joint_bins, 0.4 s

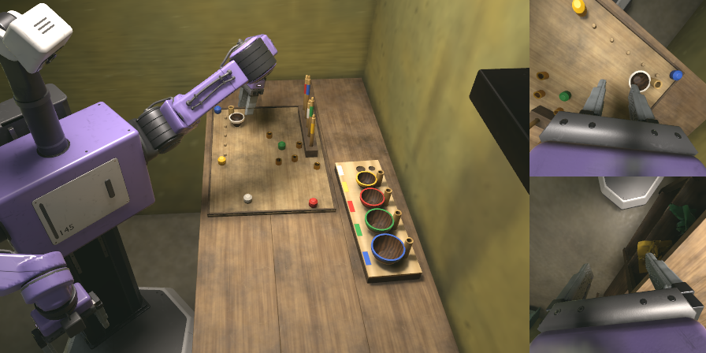R joints 158 40 38 133 -30 -76 81, 355 -161 181, 0 0 -100, 0 100 0, 94. L joints 143 45 -105 98 66 -82 -37, -54 638 118, -5 -23 -97, -96 26 -1, 42. Torso joints 695. Base. Camera 930 -194 1058, -52 49 -70, 68 73 0

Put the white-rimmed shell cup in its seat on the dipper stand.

127 128 128 128 127 128 128 255 149 167 95 96 141 117 123 113 129 128 128 128
